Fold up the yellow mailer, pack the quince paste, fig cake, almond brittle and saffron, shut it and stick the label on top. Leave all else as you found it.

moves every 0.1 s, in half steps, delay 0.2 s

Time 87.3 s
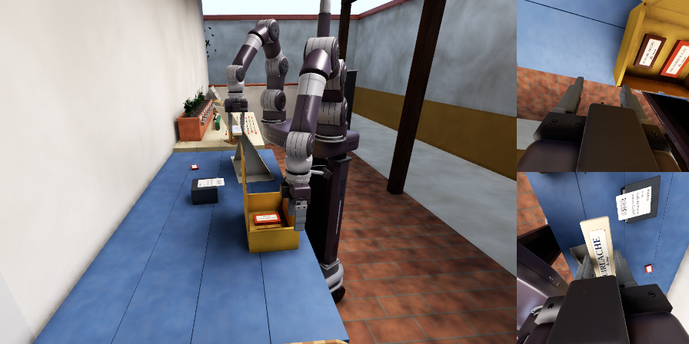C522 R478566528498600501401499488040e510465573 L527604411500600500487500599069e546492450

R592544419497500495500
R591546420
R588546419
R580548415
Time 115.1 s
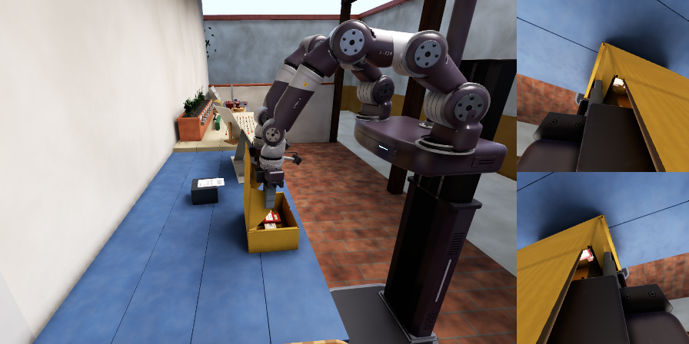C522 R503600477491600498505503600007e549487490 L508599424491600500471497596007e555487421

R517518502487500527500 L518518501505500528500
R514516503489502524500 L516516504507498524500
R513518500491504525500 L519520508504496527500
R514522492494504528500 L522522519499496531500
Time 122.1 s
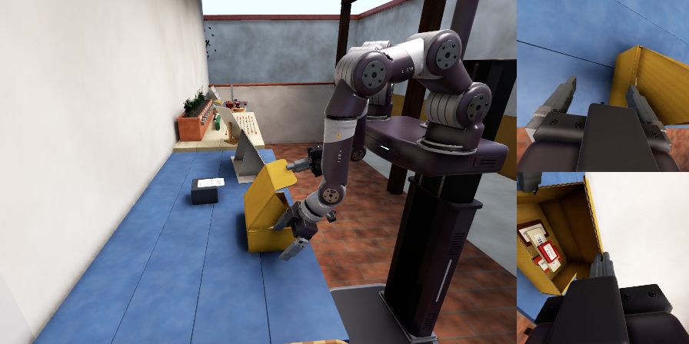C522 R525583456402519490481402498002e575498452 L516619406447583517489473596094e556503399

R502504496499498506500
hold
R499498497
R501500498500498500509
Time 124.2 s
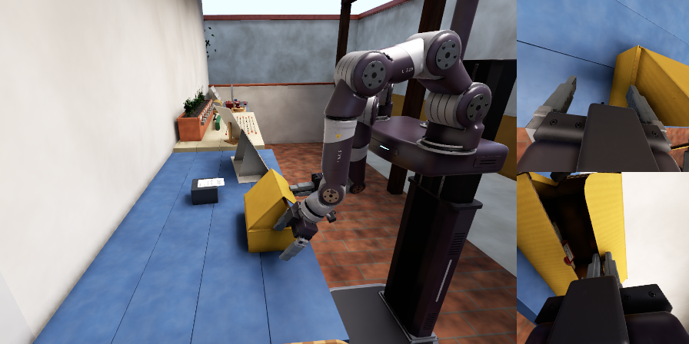C522 R528603456401510489490400499011e578531448 L516620406447583517489473596094e557503399

R494520499506500442500
R497518501506498442500
R499518502507498445500
R500516504506500451500
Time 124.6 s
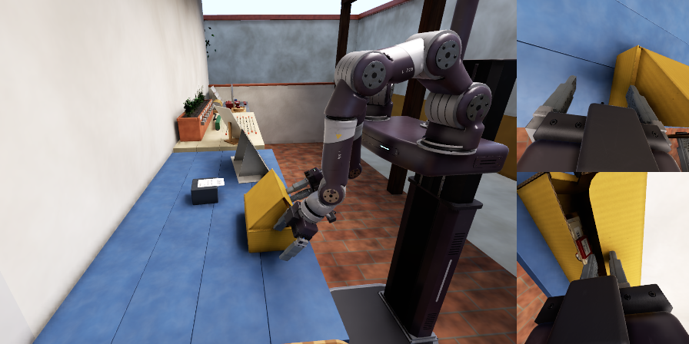C522 R527607456412547491454411495025e572515450 L516620406447583517489473596094e556503399

R501516503504500455500
R503518504504500459500
R503516504504500463500
R504518505505500471500
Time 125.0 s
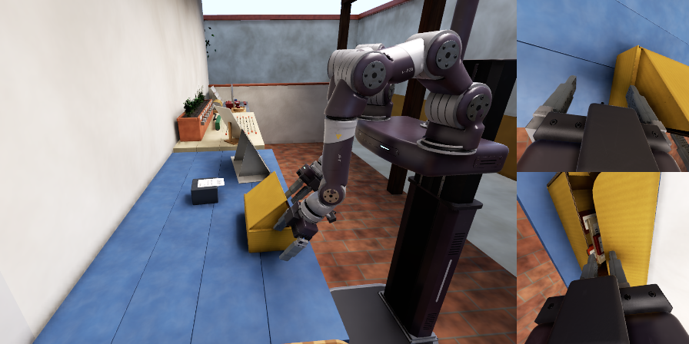C522 R527611456433574492427432492024e565500457 L516620406447583517489473596094e557503399

R507522504503500477500
R509526505502502483500
R511524504500502487500
R516514504
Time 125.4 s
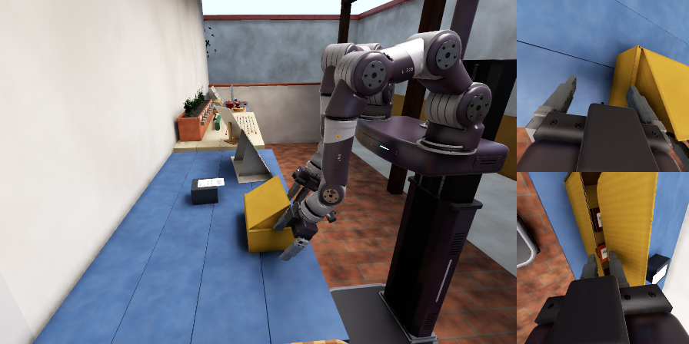C522 R529615456448585494415448490024e562496461 L516620406447583517489473596094e557503399

R521496503
R519466503500500500500
R510438503
R499422502
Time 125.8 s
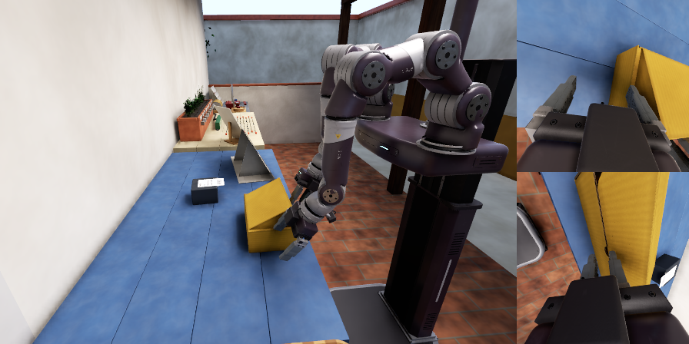C522 R533616456452587494413451491024e562497460 L516620406447583517489473596094e557503399

R484420500 L502506501
R434426496 L504490500
R391440491 L510468494
R405482491 L533446461
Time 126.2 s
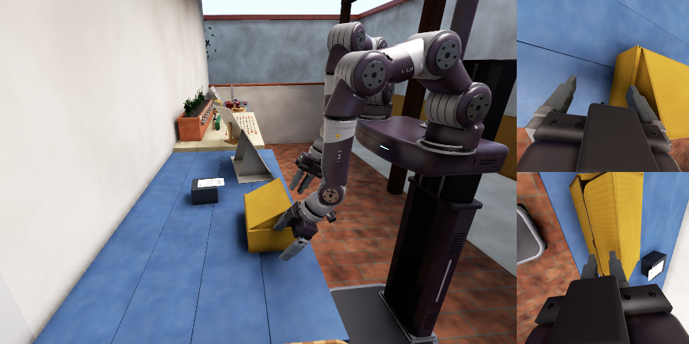C522 R531601456452587494413451490024e566482465 L516619406447583517489473596094e556503399

R448524495 L561438430
R489538496 L551456444
R510536499 L523482478
R517538502
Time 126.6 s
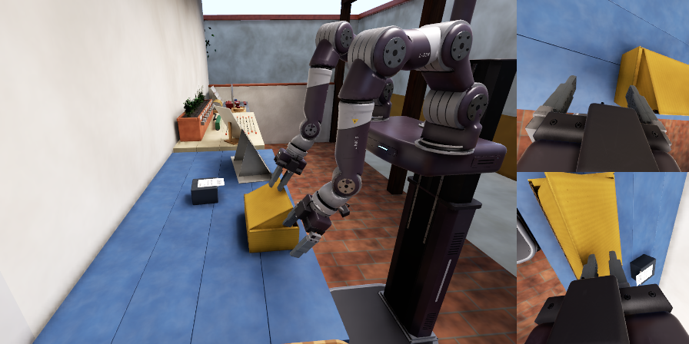C522 R514600455452588494413452490024e560481470 L524609397448584515489475596094e562493393

R516546504
R511548504 L499500502
R508540502
R508534502
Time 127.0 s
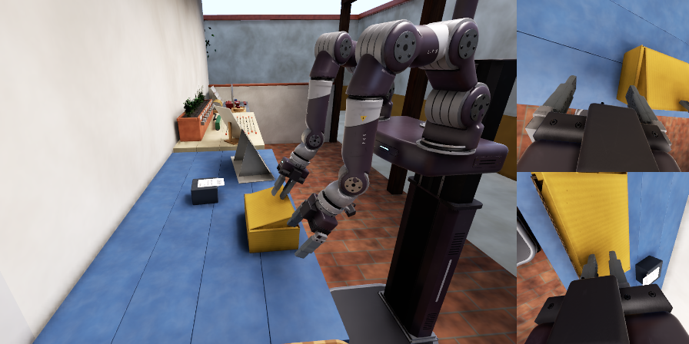C522 R517608455452587494413452490024e558488467 L525608396448584515489476596094e564491391

R505530503
R504524502
R504520502
hold
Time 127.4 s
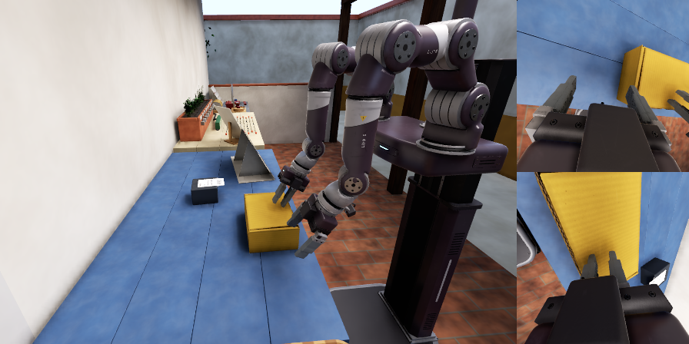C522 R518615455452587494413451490024e556495465 L525608396448584515489476596094e564491391

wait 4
L501498503
hold
hold
hold
R503488504500500500507 L502500501500502500460
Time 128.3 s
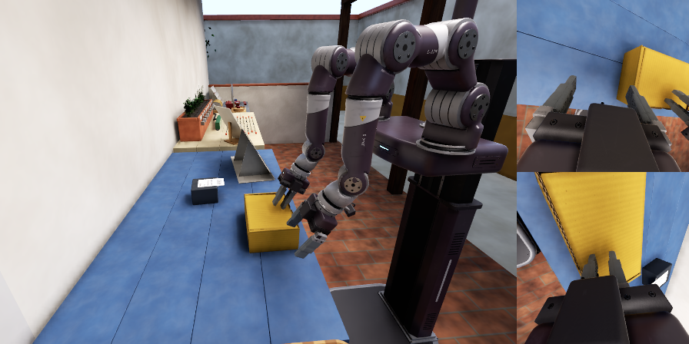C522 R518616455451587494413451491023e556497465 L525608396448584515489476596094e564491391

R504470502 L502500501500502500460
R511446504 L502498501500500500460
R515430510 L501496503500500500460
R484446542498498508500 L503496504499500502460
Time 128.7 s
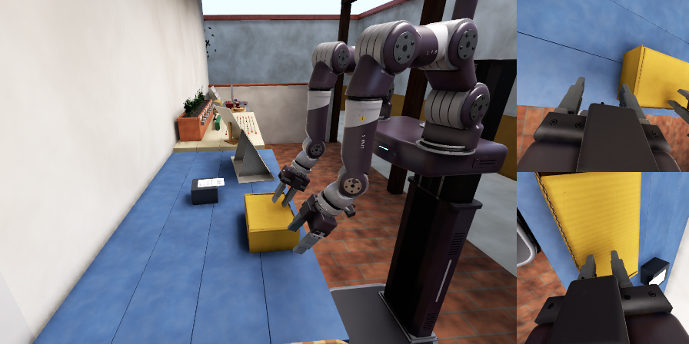C522 R518613455452587494413451490030e556494465 L524609396448584516489475596054e564491391

R446474573498498517500 L503498504499500502474
R425488591498498520500
R422488594497496521500
R424488593497496521500
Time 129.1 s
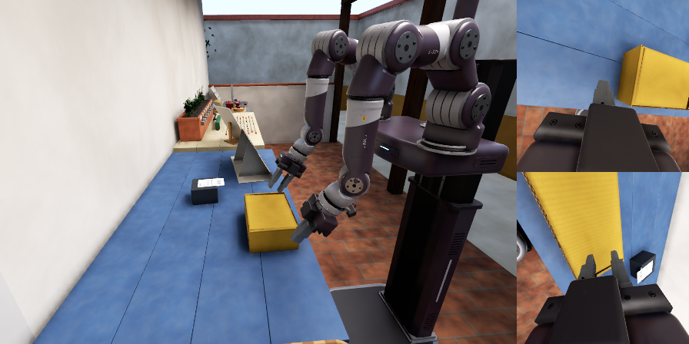C522 R512604465445583493417445490030e556486473 L525608396448584516490476596000e564491391

R427486592497498521500
R427486592497498521500
R427486592497498521500
R426486594497498521500
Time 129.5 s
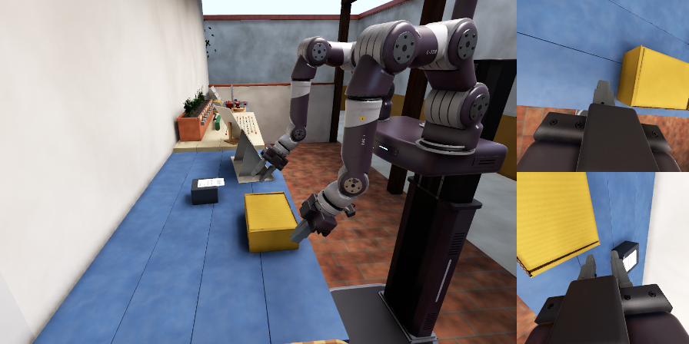C522 R496601484434575489426433489030e548489491 L524608396448584516490476596000e564491391

R426486594497498521500
R425486591497496523500
R433486586497496521500
R458490557
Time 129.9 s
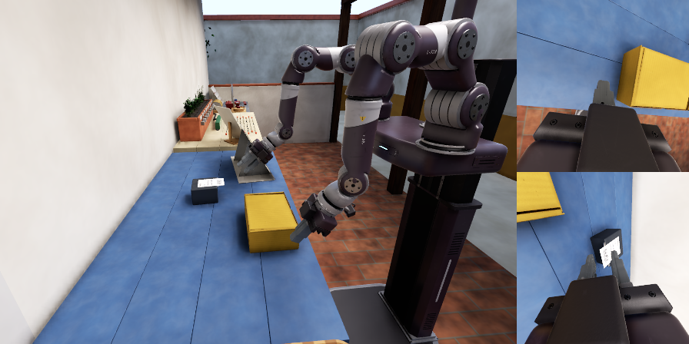C522 R480599503424564486437423489030e543494509 L524608396448584515490476596000e564491391

hold
R501498503501502503500
hold
R501498498
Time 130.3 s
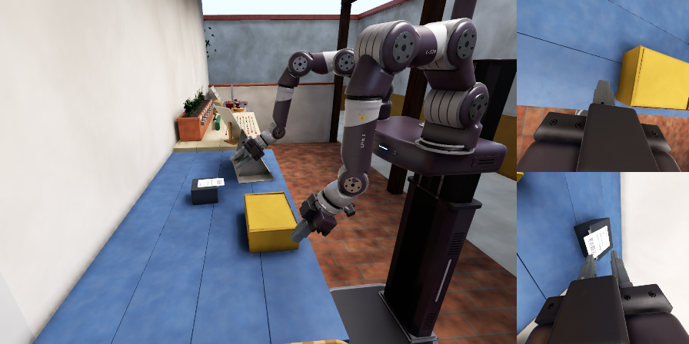C522 R473598513420558484443418489030e541498519 L524608396448584515489476596000e564491391

hold
R502498501
hold
R497514501497500510500
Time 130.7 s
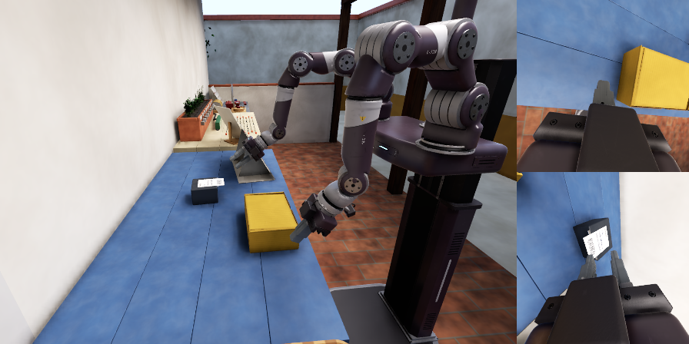C522 R473598513419557485444418489030e541498518 L524608396448584515489476596000e564491391

R491542504493500530500
R486564508492502544500
R485572510491502550500
R480568512491502550500
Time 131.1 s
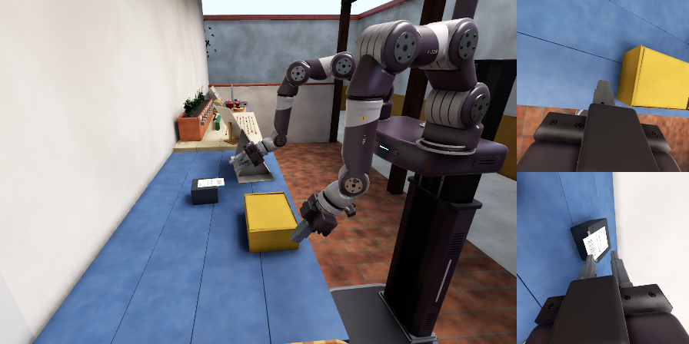C522 R471604513413546484455411492030e540506520 L525608396448584515489476596000e564491391

R472564514491502550500
R466546509492500539500 L503498499
R468520501496500520500
R466500495
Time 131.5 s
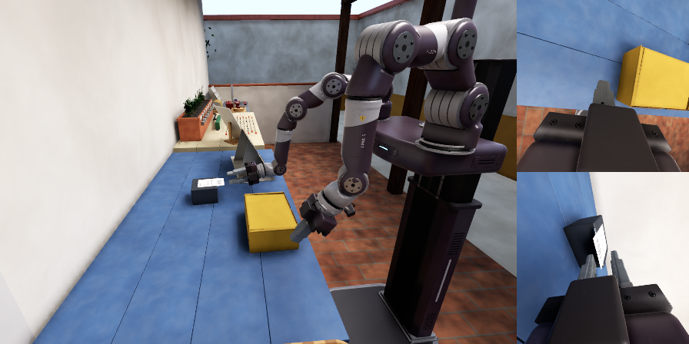C522 R465619516402513483488401498030e540540522 L524608396448584515489476596000e564491391

R463496493
R472498494
R486498497
hold
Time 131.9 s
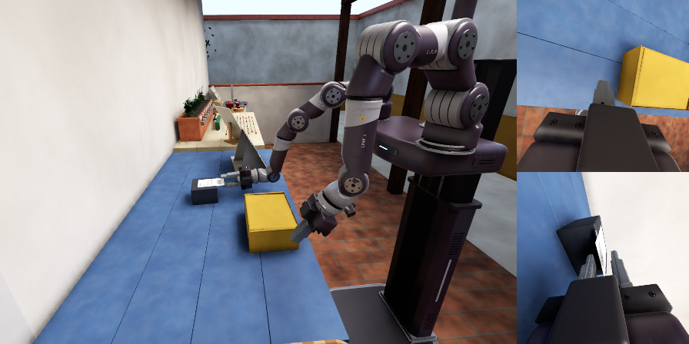C522 R457620515402507483493400499030e542552521 L525608396448584515489476596000e564491391

hold
hold
R503498499502500501470
hold
R502498501500500500500
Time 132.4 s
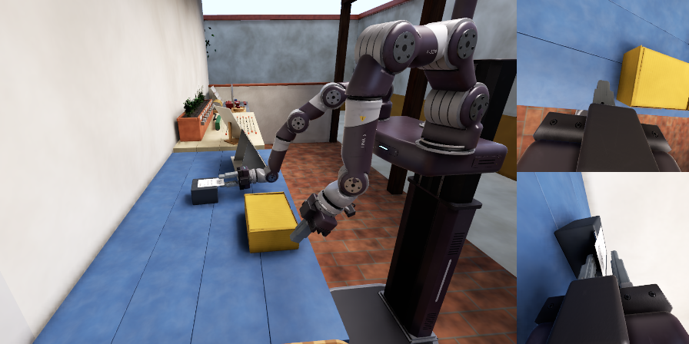C522 R456620515402507483493400499030e542553520 L524608396448584515489476596000e564491391

hold
R502492501
R502486501
R506476501
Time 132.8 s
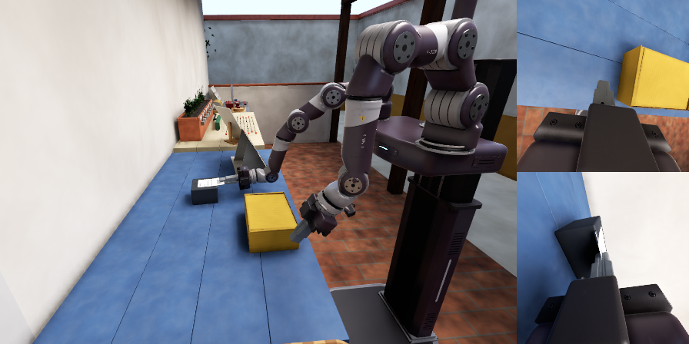C522 R456620515402507483493400499000e542553520 L524608396448584515489476596000e564491391

R512464502
R518442501501500498500
R523414495500500496500
R522416494500500496500e479396500
